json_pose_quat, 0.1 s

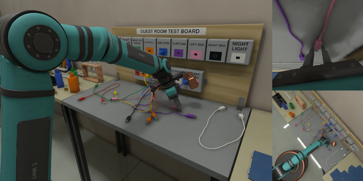R 782 147 24, 34 -27 -90, 62 78 0, 26. Camera 208 -393 446, 47 79 -39, 85 -53 -5
{"arm": {"position": [0.782, 0.147, 0.024], "rotation": [0.210, 0.321, 0.920, -0.074], "gripper": 0.026}}

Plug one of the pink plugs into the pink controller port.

{"arm": {"position": [0.780, 0.147, 0.031], "rotation": [0.243, 0.326, 0.909, -0.089], "gripper": 0.034}}
